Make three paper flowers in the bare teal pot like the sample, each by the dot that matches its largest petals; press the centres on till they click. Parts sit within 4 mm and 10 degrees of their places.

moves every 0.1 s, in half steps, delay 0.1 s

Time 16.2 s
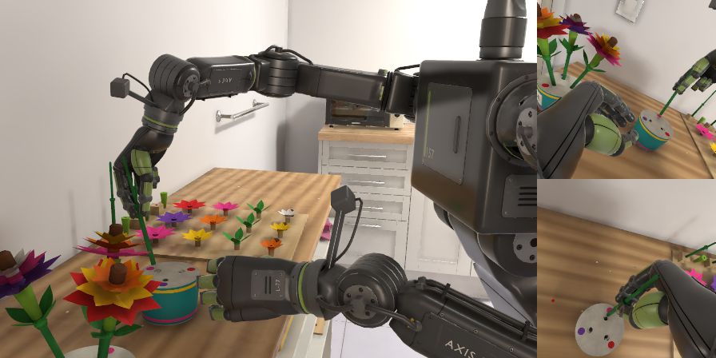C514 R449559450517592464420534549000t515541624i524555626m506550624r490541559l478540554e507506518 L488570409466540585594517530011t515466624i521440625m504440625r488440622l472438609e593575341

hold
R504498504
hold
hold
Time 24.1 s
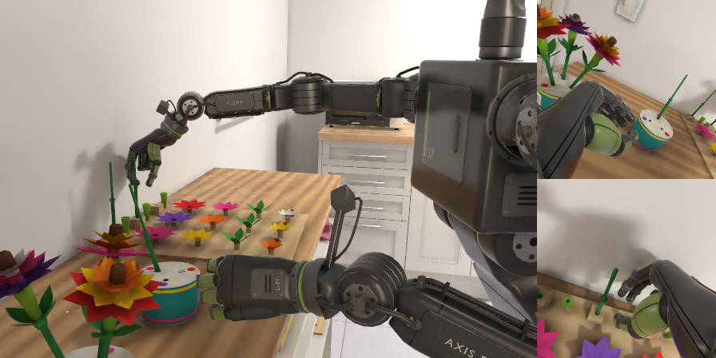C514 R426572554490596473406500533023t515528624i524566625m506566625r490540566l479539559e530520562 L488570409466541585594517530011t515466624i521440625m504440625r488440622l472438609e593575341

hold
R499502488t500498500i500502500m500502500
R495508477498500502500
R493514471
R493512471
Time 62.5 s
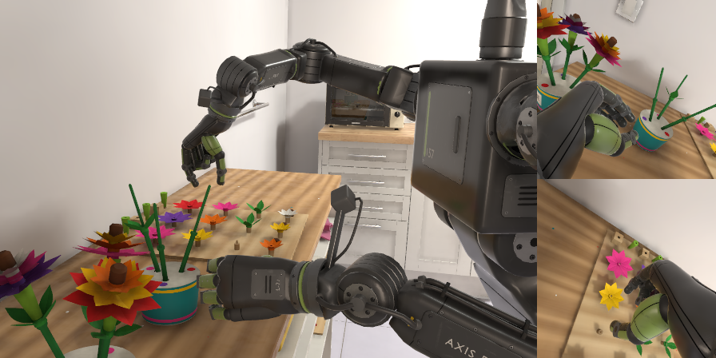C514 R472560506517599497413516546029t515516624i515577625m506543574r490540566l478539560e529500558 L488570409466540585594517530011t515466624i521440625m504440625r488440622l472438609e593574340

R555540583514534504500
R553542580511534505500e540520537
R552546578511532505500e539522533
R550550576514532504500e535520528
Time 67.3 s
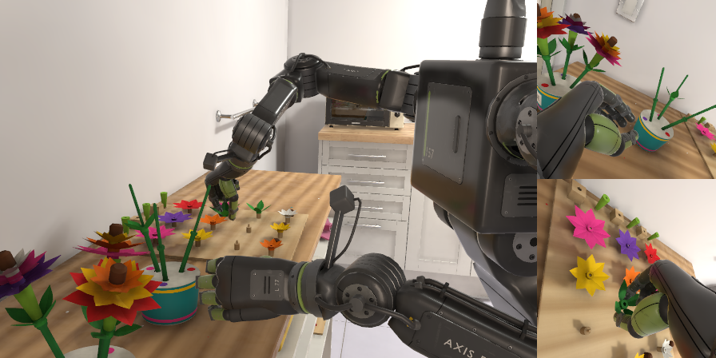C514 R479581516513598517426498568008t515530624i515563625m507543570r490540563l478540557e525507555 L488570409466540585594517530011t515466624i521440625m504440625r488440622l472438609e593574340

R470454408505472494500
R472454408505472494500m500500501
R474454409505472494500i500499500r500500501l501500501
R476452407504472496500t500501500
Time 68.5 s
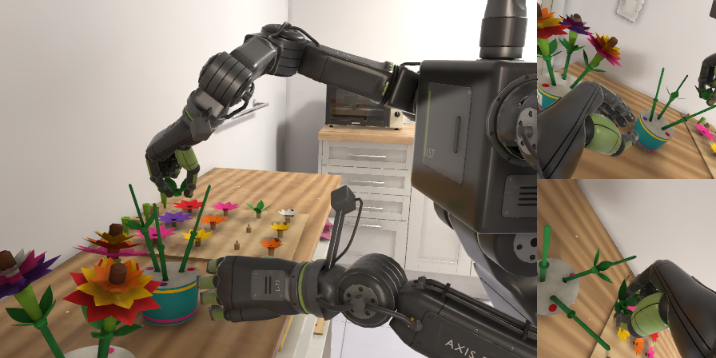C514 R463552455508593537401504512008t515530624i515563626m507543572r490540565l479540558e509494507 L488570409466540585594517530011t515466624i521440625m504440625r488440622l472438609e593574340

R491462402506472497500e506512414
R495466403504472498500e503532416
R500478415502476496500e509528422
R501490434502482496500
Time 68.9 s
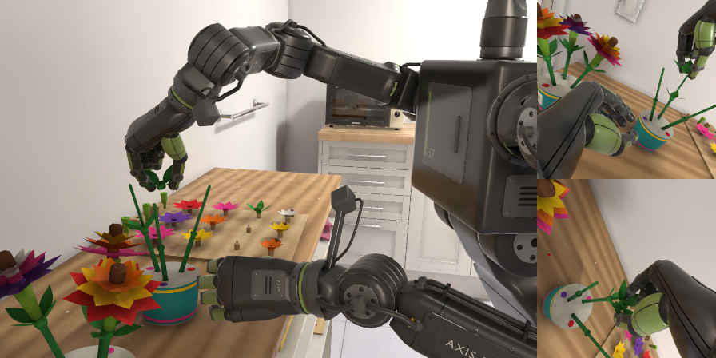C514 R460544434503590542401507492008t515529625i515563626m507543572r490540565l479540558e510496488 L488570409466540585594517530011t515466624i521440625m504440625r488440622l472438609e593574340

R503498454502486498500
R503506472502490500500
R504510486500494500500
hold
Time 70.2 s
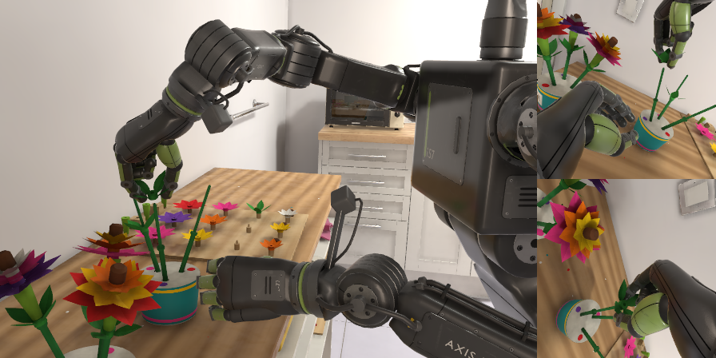C514 R461544422500589545402510480008t515529625i515563626m507543572r490540565l479540558e513498477 L488570409466540585594517530011t515466624i521440625m504440625r488440622l472438609e593574340

hold
R504500504500498504500
R506502505501496508500
R505502507501496510500
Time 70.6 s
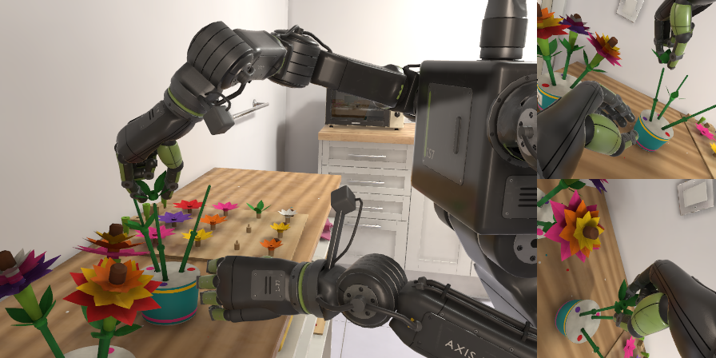C514 R461545422497589545402508479008t515529625i515563626m507543572r490540565l479540558e513498478 L488570409466540585594517530011t515466624i521440625m504440625r488440622l472438609e593574340

R504500504499498508500e495510507
R502502504500498504500e494518503
R504504504e496516504
R504504504e498512502
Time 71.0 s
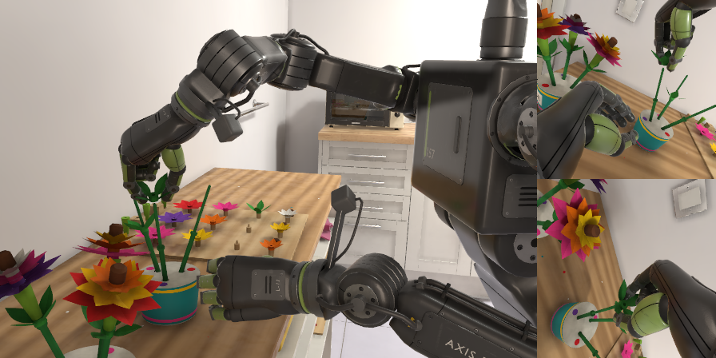C514 R461545423493589545403503477008t515529625i515563626m507543572r490540565l479540558e511500480 L488570409466540585594517530011t515466624i521440625m504440625r488440622l472438609e593574340

R504504504
R503506506
R501506506
R501510506
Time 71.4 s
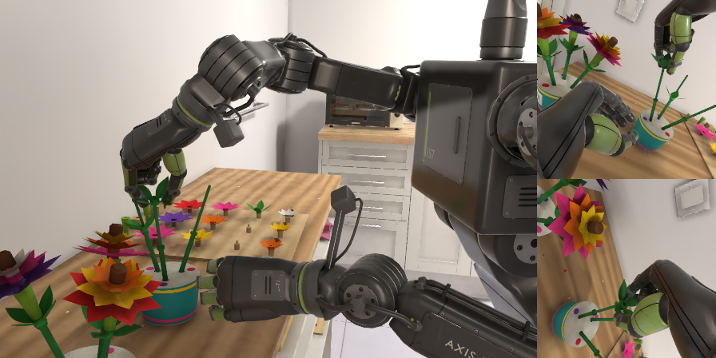C514 R461547423493589545403503477008t515529625i515563626m507543572r490540565l479540558e511501481 L488570409466540585594517530011t515466624i521440625m504440625r488440622l472438609e593574340

R503514508
R503522512
R502530516
R504544521e490536519
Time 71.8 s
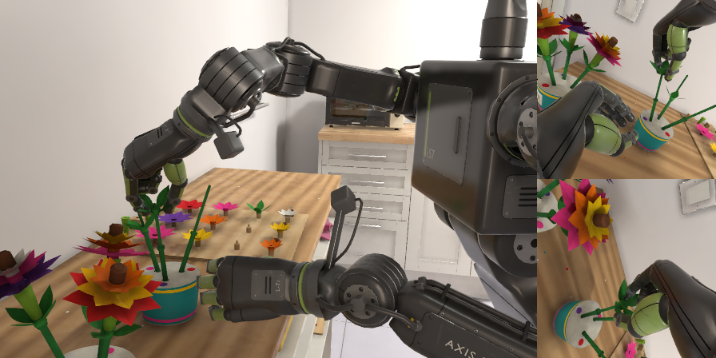C514 R461551425493589545403503477008t515529625i515563626m507543572r490540565l479540558e510503483 L488570409466540585594517530011t515466624i521440625m504440625r488440622l472438609e593574340

R503550523e488548517
R502546520i500501500e492542517
R502534514e495526507
R505524511e498512504
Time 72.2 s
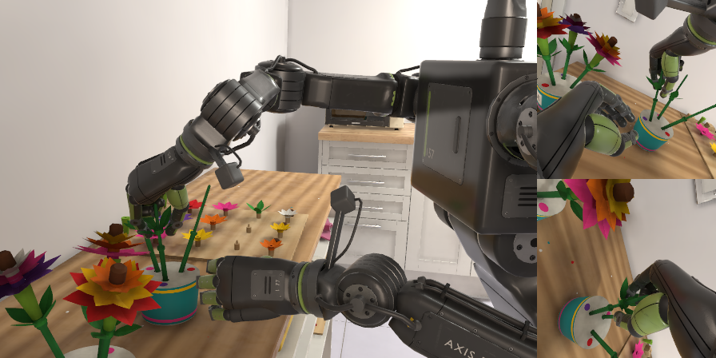C514 R461561429493589545403503477008t515530624i515563626m507543572r490540565l479540558e508511487 L488570409466540585594517530011t515466624i521440625m504440625r488440622l472438609e593574340

R503516506t500499500i500501500m499500502r500500501l500499501
R504508504m499500503
hold
hold
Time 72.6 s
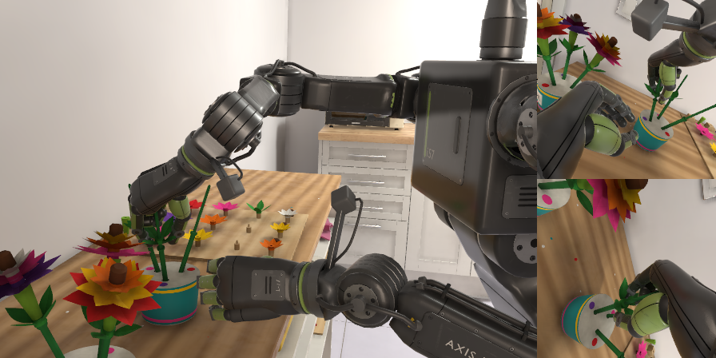C514 R461564430493589545403503477009t515530624i516564626m506543575r490540566l479539559e507513488 L488570409466540585594517530011t515466624i521440625m504440625r488440622l472438609e593574340

hold
Rm500501500
hold
Rt500489500i500511500
Rt500487500i500513500
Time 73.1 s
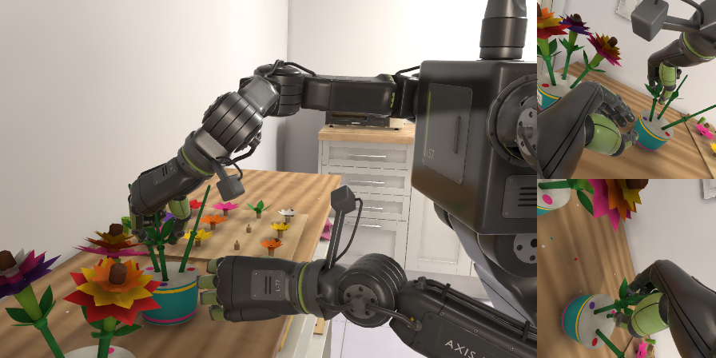C514 R461565430493589545403503477009t515529624i516564626m506544575r490540566l479539559e507513488 L488570409466540585594517530011t515466624i521440625m504440625r488440622l472438609e593574340

hold
Ri499505500m500500499
hold
hold
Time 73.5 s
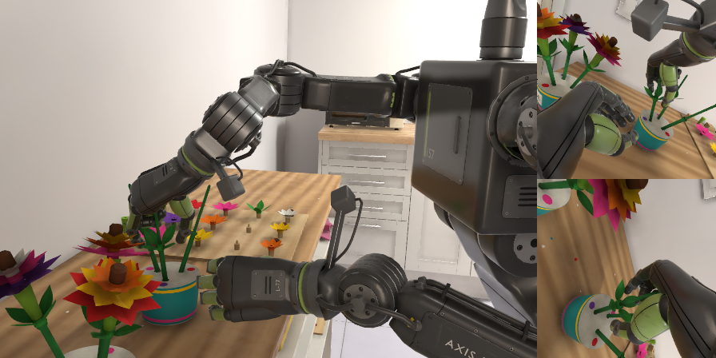C514 R461565430493589545403503477029t515517624i515577626m506544575r490540566l479539559e507513488 L488570409466540585594517530011t515466624i521440625m504440625r488440622l472438609e593574340

Rm501499500
hold
R502488498
R501472492
R502448484m500500499
R501424474
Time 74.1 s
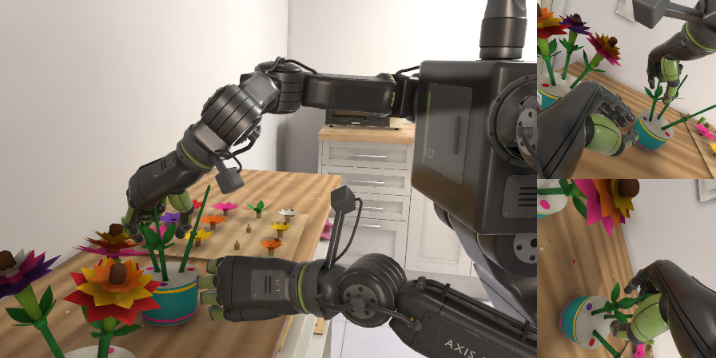C514 R461561428493589545403503477029t515516624i515577626m507543575r490540566l479539559e508511488 L488570409466540585594517530011t515466624i521440625m504440625r488440622l472438609e593574340

R504412484m499500499
R513414510
R520434551
R524464587m500500501e486486585
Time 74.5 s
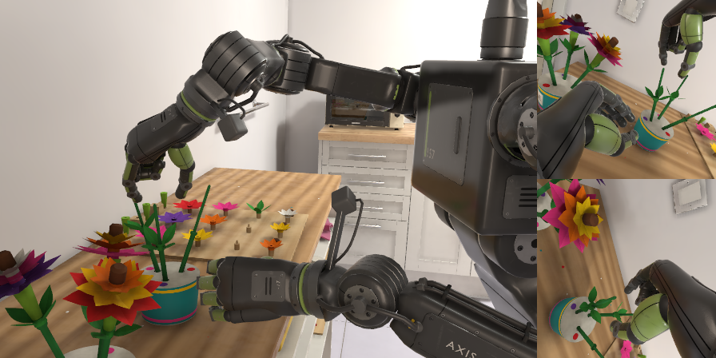C514 R462544427492589545403503477029t515516624i515577626m506543574r490540566l479539559e510502485 L488570408466540585594517530011t515466624i521440625m504440625r488440622l472438609e593574340

R528488608
R530502612
R532508610500504500500e508484606
R532510608500508500500e516482605
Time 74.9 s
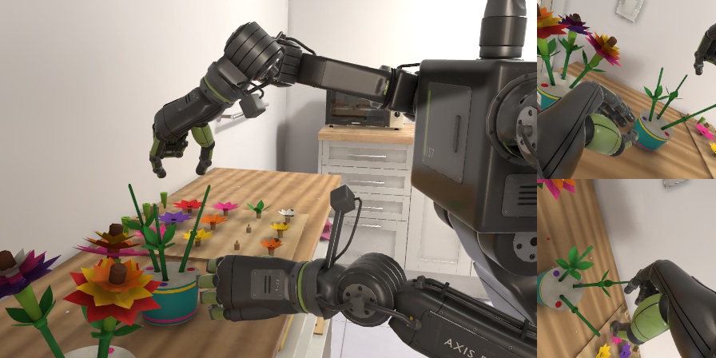C514 R468541449492589545403503477029t515516624i515578626m506543575r490540566l479539559e507500506 L488570409466540585594517530011t515466624i521440625m504440625r488440622l472438609e593574340

R532512610498516500500e519494597
R530516612494524501500e526488590
R528520612492530503500e531492586
R528520612492534503500e537492585
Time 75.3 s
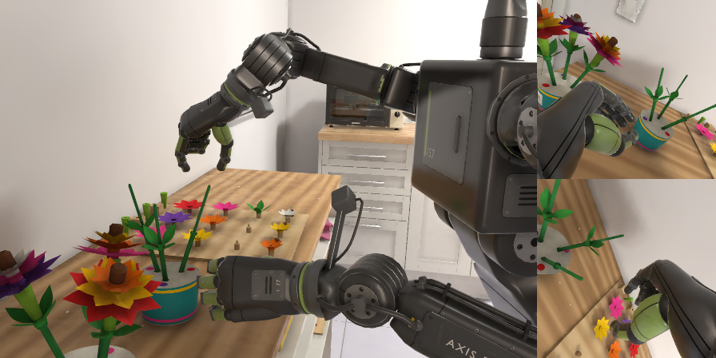C514 R474545472496591542400500490029t515516624i515578626m506543575r490540566l479539559e512497528 L488570409466540585594517530011t515466624i521440625m504440625r488440622l472438609e593574340

R528520610492534503500e541492579
R526520608494532503500
R528522608494532503500
R528524608492532503500
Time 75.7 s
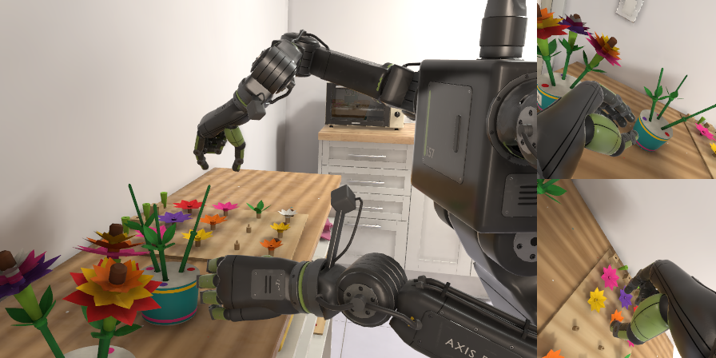C514 R480550495503593537401498515029t515516624i515578626m506543575r490540566l479539559e521496546 L488570409466540585594517530011t515466624i521440625m504440625r488440622l472438609e593574340

R528524606492532503500
R528526606494532503500
R529528604493532505500
R529530604491532505500
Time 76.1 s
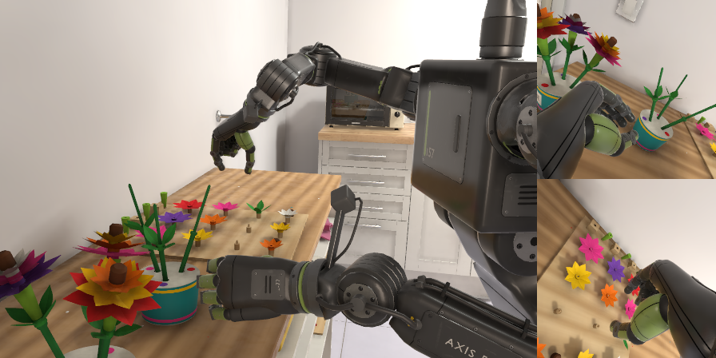C514 R485556518508595529408496538029t515516624i515578626m506543575r490540566l479539559e533502563 L488570409466540585594517530011t515466624i521440625m504440625r488440622l472438609e593574340

R529532602492532503500
R529534602494532503500
R527536600493532505500
R527540600491534505500
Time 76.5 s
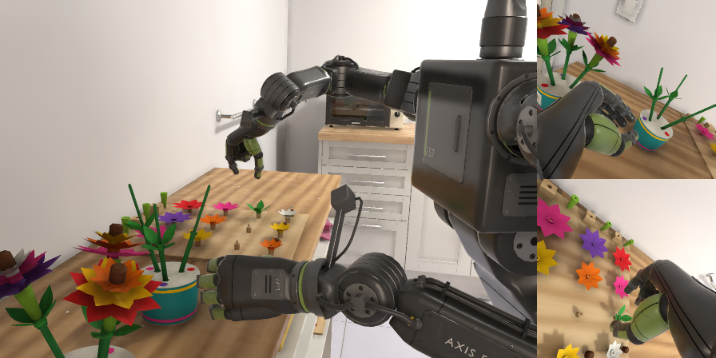C514 R491563540511597521419497559029t515516624i515578626m506543575r490540566l479539559e550510576 L488570409466540585594517530011t515466624i521440625m504440625r488440622l472438609e593574340

R525546595491532505500
R524552589493532505500
R522552575494528503500
R516548554496522504500
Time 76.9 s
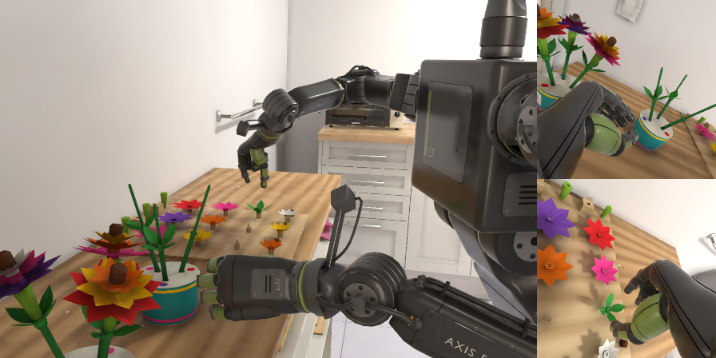C514 R496574560512599512436499577029t515516624i515578626m506543575r490540566l479539559e566515582 L488570409466541585594517530011t515466624i521440625m504440625r488440622l472438609e593574340

R510540533498516504500
R506532517498512502500
R503520506498508502500
hold
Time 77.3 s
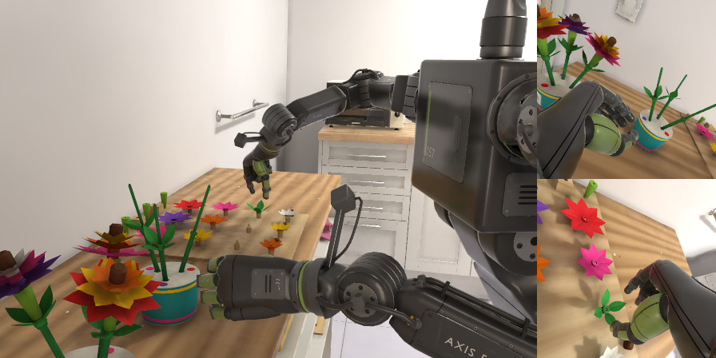C514 R498583567511599507445500584029t515516624i515578626m506543575r490540566l479539559e570517583 L488570409466541585594517530011t515466624i521440625m504440625r488440622l472438609e593574340

hold
hold
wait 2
R501498494
hold
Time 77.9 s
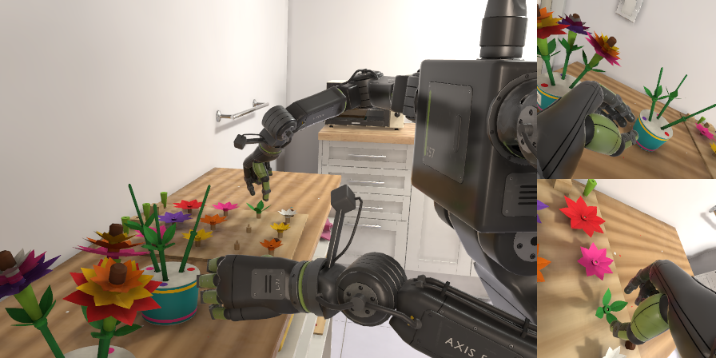C514 R498583567511599507446500584029t515516624i515578626m506543575r490540566l479539559e570517583 L488570409466541585594517530011t515466624i521440625m504440625r488440622l472438609e593574340

hold
R502496498
hold
R502498498
R502514500
R504534500
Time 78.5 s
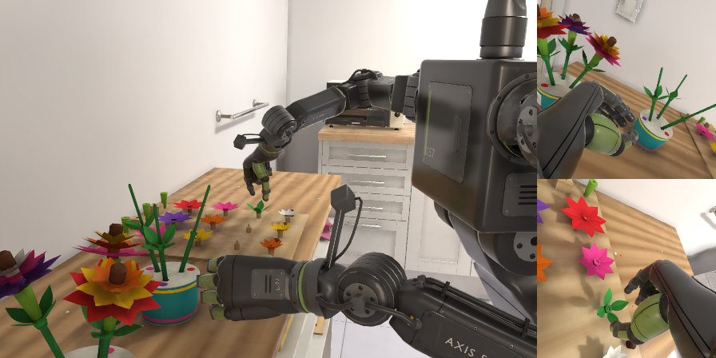C514 R498583566511599507446500584029t515516624i515578626m506543575r490540566l479539559e569517582 L488570409466540585594517530011t515466624i521440625m504440625r488440622l472438609e593574340

R504542500
R502538500
R500528498
R502518498
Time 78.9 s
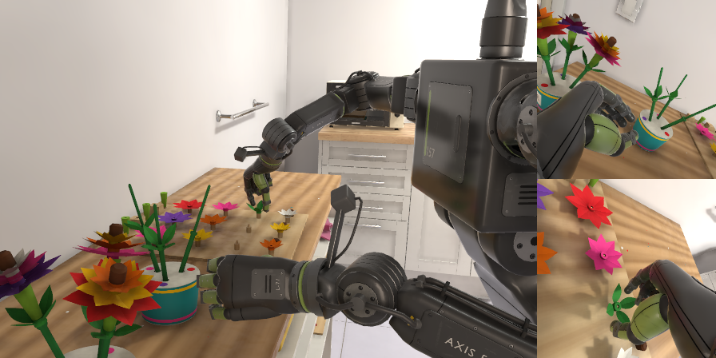C514 R498592567511599507446500584029t515516624i515578626m506543575r490540566l479539559e568518582 L488570409466541585594517530011t515466624i521440625m504440625r488440622l472438609e593574340

R502510498
hold
hold
Rt500503500i500497500
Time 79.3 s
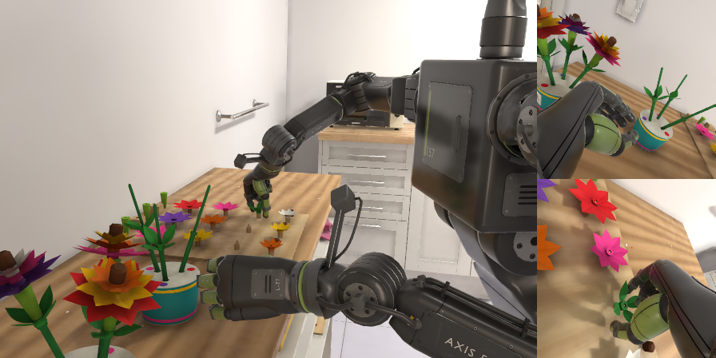C514 R498595567511599507446500584029t515516624i515578626m506543575r490540566l479539559e567519582 L488570409466541585594517530011t515466624i521440625m504440625r488440622l472438609e593574340

Rt500512500i500487500
Rt500512500
Rt500502500i500496499m500500499
Rt500503499i501496499m500500498r500500499l500501499
Rt500501500i500498500m500501500r500500501l500501500
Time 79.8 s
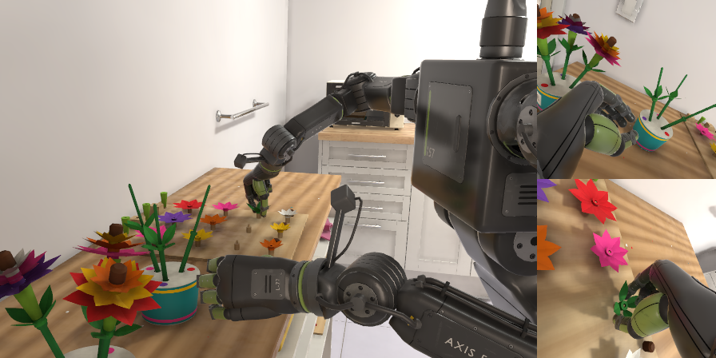C514 R498595567511599507446500584013t515526624i515566626m506543574r490540566l479539559e567519582 L488570409466541585594517530011t515466624i521440625m504440625r488440622l472438609e593574340

Rt500503500i500495500m500500499r500500499l500500499
Rt500501500m500500499r500500498
Rt500502499i500497499m500500498l501500498
R502486498t500503499i500497499m500500498
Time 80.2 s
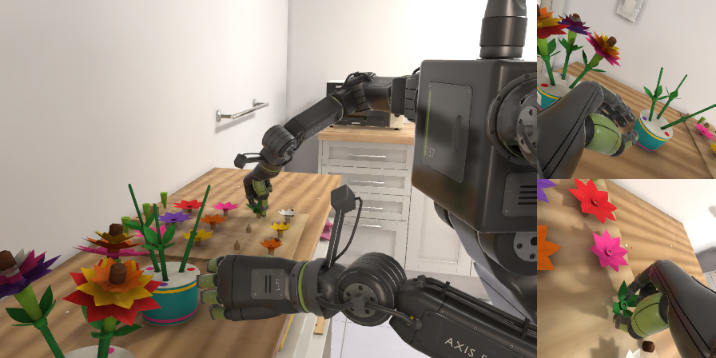C514 R498595567511599507446500584011t515527624i515563625m506543573r490540565l478539558e567519582 L488570409466541585594517530011t515466624i521440625m504440625r488440622l472438609e593574340

R502468498r500501499
R500446484m500500499
R498430464t500501500m500500499
R495422441
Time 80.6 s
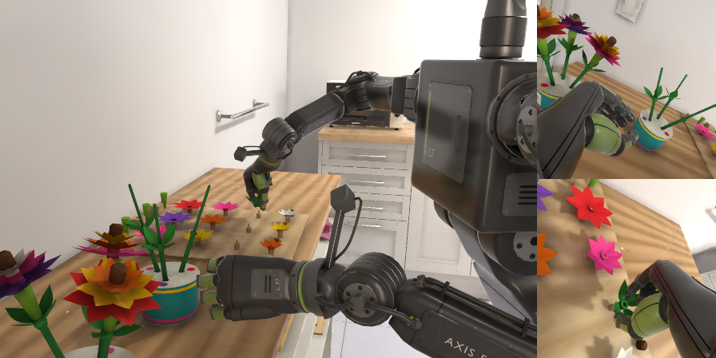C514 R498589566511599507446500584008t515529624i515561625m506544571r490541563l479539557e568518582 L488570409466541585594517530011t515466624i521440625m504440625r488440622l472438609e593574340

R494424425e451478486 Le500502500
R492430413
R490434408502498500500
R492440407502486502500
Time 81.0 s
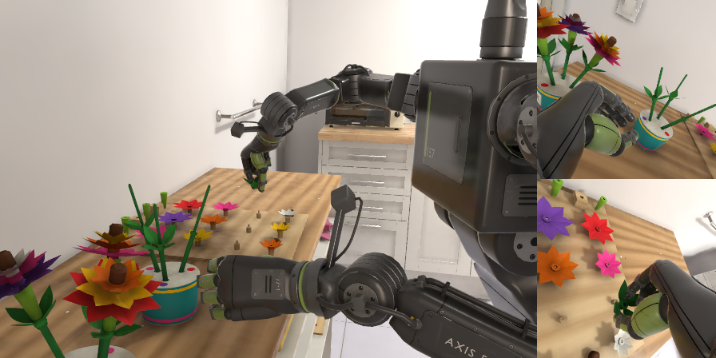C514 R496573551510599507446500584009t515529624i516561625m506544570r490541563l479539557e559514580 L488570409466541585594517530011t515466624i521440625m504440625r488440622l472438609e593574340

R494444409501472506500
R494448409501466510500
R494450407501464512500
R492452407501464512500
